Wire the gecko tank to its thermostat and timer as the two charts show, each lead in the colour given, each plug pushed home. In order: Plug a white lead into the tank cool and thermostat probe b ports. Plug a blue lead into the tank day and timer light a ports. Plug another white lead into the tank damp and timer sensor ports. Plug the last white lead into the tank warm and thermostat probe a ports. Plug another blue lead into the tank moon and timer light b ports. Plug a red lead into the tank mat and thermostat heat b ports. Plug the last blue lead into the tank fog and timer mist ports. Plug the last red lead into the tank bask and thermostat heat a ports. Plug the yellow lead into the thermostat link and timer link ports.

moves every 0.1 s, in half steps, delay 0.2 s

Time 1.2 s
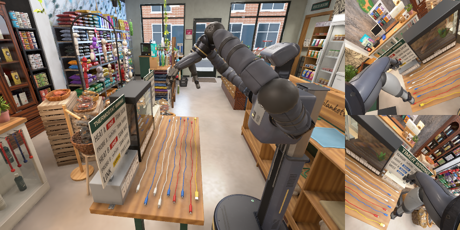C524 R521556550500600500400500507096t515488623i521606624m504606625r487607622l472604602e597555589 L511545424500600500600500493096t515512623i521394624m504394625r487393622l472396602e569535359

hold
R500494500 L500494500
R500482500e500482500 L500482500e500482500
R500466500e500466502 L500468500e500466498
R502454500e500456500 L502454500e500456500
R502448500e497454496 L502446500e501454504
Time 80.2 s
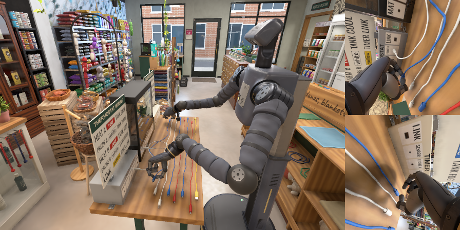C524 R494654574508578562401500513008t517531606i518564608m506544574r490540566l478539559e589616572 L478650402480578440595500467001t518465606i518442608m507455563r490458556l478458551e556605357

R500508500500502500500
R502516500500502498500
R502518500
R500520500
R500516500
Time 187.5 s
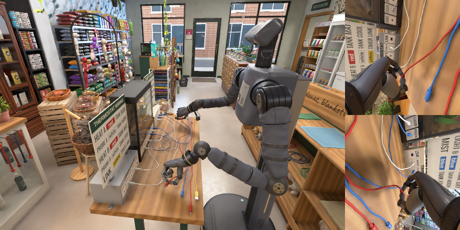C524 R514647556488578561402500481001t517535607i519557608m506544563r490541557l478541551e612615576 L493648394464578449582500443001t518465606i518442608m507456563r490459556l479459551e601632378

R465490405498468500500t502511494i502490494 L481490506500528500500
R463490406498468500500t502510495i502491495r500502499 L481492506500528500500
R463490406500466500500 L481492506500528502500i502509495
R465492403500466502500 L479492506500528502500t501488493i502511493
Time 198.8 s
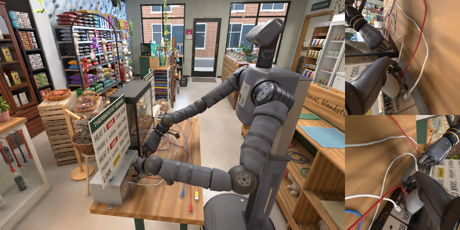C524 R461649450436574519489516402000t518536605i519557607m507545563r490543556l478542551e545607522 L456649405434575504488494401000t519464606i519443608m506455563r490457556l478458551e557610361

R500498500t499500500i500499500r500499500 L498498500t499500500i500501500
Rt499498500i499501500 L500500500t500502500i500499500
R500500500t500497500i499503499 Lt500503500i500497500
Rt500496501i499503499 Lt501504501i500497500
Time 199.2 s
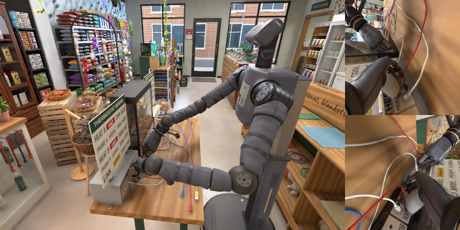C524 R461649450436574519489516402001t518535605i519557608m507545563r490543556l478542550e546607522 L456649405433575503488494401001t519465606i518442608m506455563r490457556l478458551e558610360

R502502500 L500502500t500503501
Rt500499500 L502502500t500501500i500498500m500501502r500501502l500501501
R504500500t500501499 L504500500m500501504r500501504l500501503
R502500500 Lt499499499i499498499r500502502
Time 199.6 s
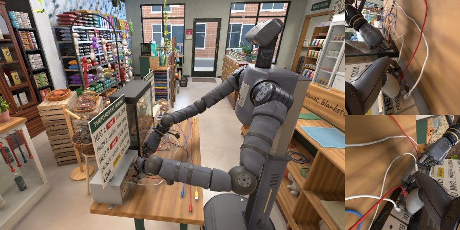C524 R461649450436574519489516402006t517532606i518561607m507545563r490542556l478542550e546607522 L456649405433574503488494401006t519469607i518440608m506455563r490457556l478458551e558610360

Rt500501500i500501500m500499504r500499503l500499503 Li499498500r500500502
Rt500500501m500499506 Lr500500501
Rt500499501r500499507l501498506 Li500499500
Rt500499501i500501501m500500506
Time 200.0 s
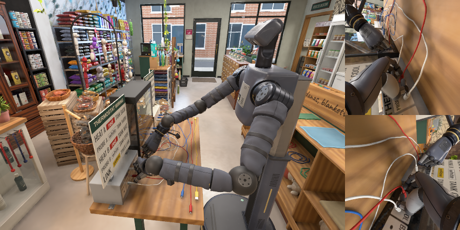C524 R461650450436574519489516402005t517533605i518561607m507544565r490541557l478541552e546607523 L456649405433575503488494401006t518468606i518438608m506456567r490458559l478459554e558610360

R500496500l501499504
R500492498m500500504r500500502
Rr500500502l500500502 Li500500501
Rm500500502r500500502l500500502
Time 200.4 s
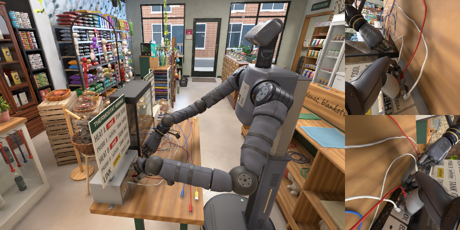C524 R461649449436574519489516402006t517532606i518562608m507543572r490541563l479539557e546607522 L456649405433575503488494401006t518468606i518437607m506456567r490458560l478459554e558610360

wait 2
Rt500504500i500496500m500500501r500500501 Lt500497501i501504500m500500508r500502506l501502506
Rt500505500i500495500 Lt500496501i501505500
Ri500495500 Li501506500r500501505
Rt500499500i501495500 Lt499499500i500503499
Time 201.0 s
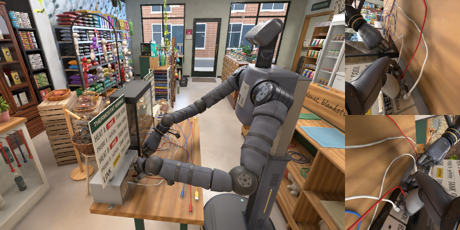C524 R461649449436574519489516402005t517532606i518562608m507543574r490541565l479539559e546607522 L456649405433575504488494401005t518467606i518438608m506456568r490459561l478460555e558610360

Rt501505497i502493496m500500499r500500499l500500499 L500500500t500495496i501508495m500500499r500499499l500499499
Rt502513491i503486490m500500497r500500497l500500497 Lt502486491i503514490m500500497r500500497l501500497
Rt503521486i504482485l501500497 Lt503480486i504519486
Ri503482486m500500497r500500497 Lt503480487i504518487m500500497r500500497l501500497
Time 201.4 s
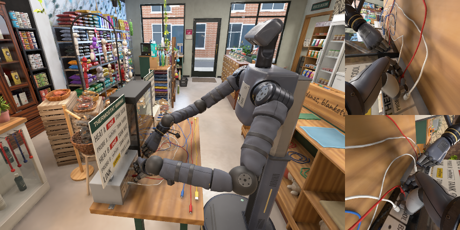C524 R461648449436574519489516402001t517534606i519557609m507543574r490541566l479539559e546607522 L456649405433575503488494401001t518465606i518442608m506456574r490460566l479461559e558610360

Rt502522487i503480486m500500497r500500497l501501498 Lt502479487i504520487m500500497r500500497
R498500502i504480486m500500497l500500498 L498498500t502481488i504518488m500500497l501500498
R496502504m500500497r500500497l500500498 L496496500t501486491i503515491m500500497r500500497l500500498
R492504505t503521486m500500497r500500497l500500498 L492496501t501490494i502511494m500500497l500500498
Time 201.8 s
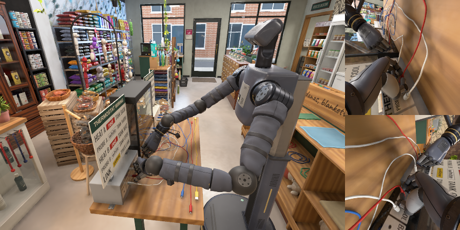C524 R461649449436574519489516402000t518535606i519557608m507543570r490541562l479539556e546607522 L456649405433575503488494401000t518464606i519442608m506456570r490460562l479461556e558610360

R489504505 L488498499t501488493i503513493m500500497r500499497l500500498
R487502506m500500497r500501497l500501498 L488500499t501486492i503515491m500500497r500499497l500499498
R487504506 L488500501t501484491i503517490m500500497
R487504508 Lt501482490i504518488r499499498l500499499
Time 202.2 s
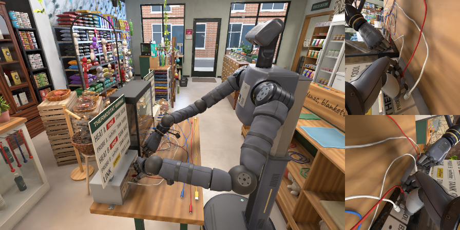C524 R461649449436574519489516402000t518535606i518558608m507543567r490541559l479540553e546607522 L456649405434575503488494401000t519464605i519442608m506456566r490460559l479461554e558610361

Rm500501498r499501499l500501499 Lt501480488i504520486m500499498r499499499l500499499
hold
Li504520486r500498499l500499499
Lt501481488
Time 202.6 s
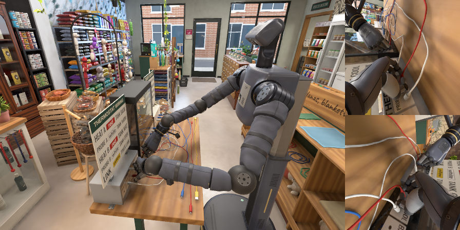C524 R461649449436574519489516402000t518535606i518558608m507544564r490542557l479541552e545607522 L456649405434575504488494401000t519464605i519442608m506456563r490459556l478459552e557610361

L488500499
R485502510 L486500500
R481504512 L482498500
R477506513500502502500 L476498501
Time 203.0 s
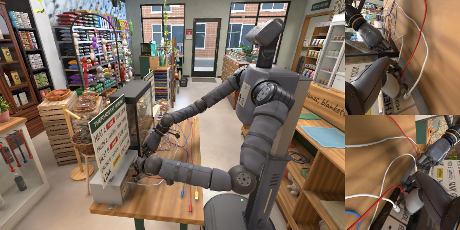C524 R461649449436574519489516402001t518535606i518558608m507544563r490542557l478541551e545607522 L456649405434575504488494401000t519463605i519442608m506455563r490457556l478458551e557610361

R473506513 L472498501500498502500
R471506513500500504500 L472498501501498506500t500483490
R474506515501500508500 L474498501501498510500t500484492
R481508514501500510500 L478496500501500510500
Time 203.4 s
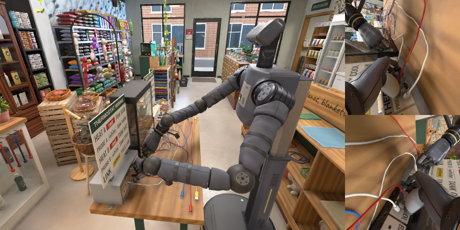C524 R460649449435574519489515402001t520535606i519557608m507544563r490542557l478541551e545606522 L455649405434575504488494401000t520461603i519443607m506455563r490457556l478458551e556610362

R483506514 L484494502501500508500t501485491i503515490
Lt501484491i503516490
hold
Lt501483490
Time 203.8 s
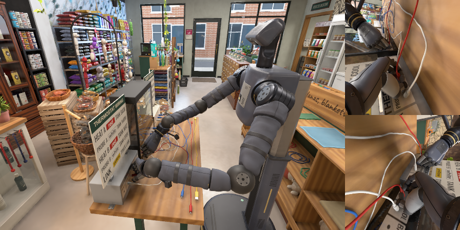C524 R459649450431570518489515402001t521535606i519557607m507544563r490542557l478541551e546607523 L453650405429571504488494401000t520458603i520449605m506455562r490457556l478458551e557611362

L486494502
L492496501t500489494i502510493m500501503r500501502l500501501
L498498502t499501499i500499498m500501504r500502506l501502505
L498498502t498509503i498490501m500503508r500501506l501503506
L496498502t498511504i498489501m500501510r500502508l501501507
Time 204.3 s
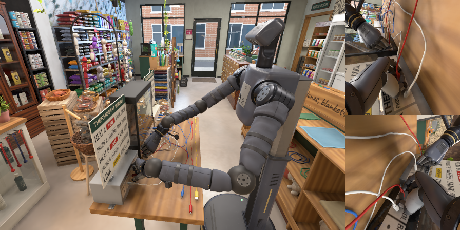C524 R459649450431570518490515402001t521535606i519557607m507544563r490542557l478541551e546607523 L453650404429570504488494401000t519458604i519448607m506456564r490458558l478460552e558611362

Li498490501m500500510r500501505
Lt499506501i499494501m500499505
R481506514 L496506502498500498500i499495501r500500502l500500501
L498506502t500504500r500500501
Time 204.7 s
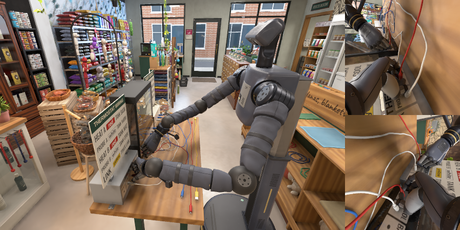C524 R459649450431570518490515402001t521535606i519557607m507544563r490542557l478541551e546607523 L453649405428570504489494401004t517467607i518438607m506457574r490460565l479461559e558611362

L504506502499500494500t500504500
L510506503501500490500
L510506503501498490500t501503500
L506504501
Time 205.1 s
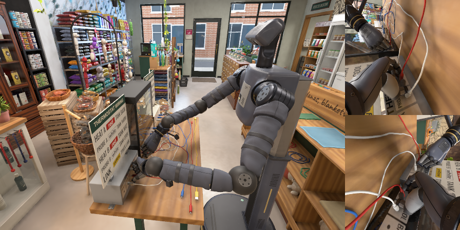C524 R459649450431570518490515402001t521535606i519557607m507544563r490542557l478541551e546607522 L455648405430572504488494401008t516469606i518436608m506457574r490460566l479461559e558611361

L500502502500500496500i500502500
Lt500498501i500503500
Lt500497500
hold
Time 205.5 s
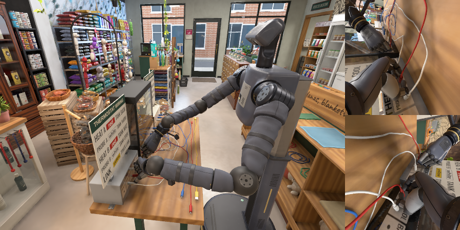C524 R459649450431570518490515402001t521535606i519557607m507544563r490542557l478541551e546607523 L457649405433574503489494401010t517471606i517435608m506457574r490460566l479461559e559610360

hold
hold
L494504503
L490506503
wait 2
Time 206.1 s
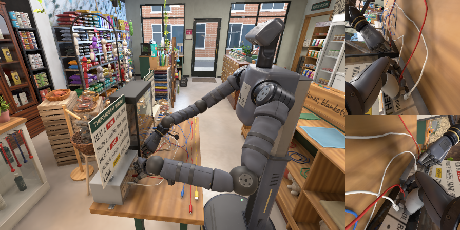C524 R459649450431570518490515402001t521535606i519557607m507544563r490542557l478541551e546607523 L457649405433574503489494401006t517469606i518437608m506457574r490460566l479461559e558610360

hold
L496500502
L496496502
hold
hold
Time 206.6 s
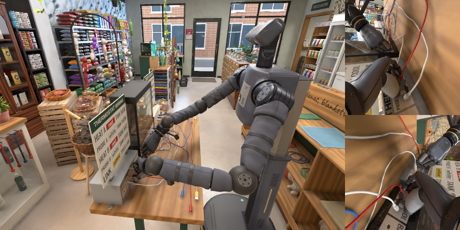C524 R459649450431570518490515402001t521535606i519557607m507544563r490542557l478541551e546607523 L456649405433574503489494401006t517468606i518437608m506457574r490460566l479461559e558610361

hold
Lt500498500i501506499
hold
Lt500498500i501505500
Lt500497500
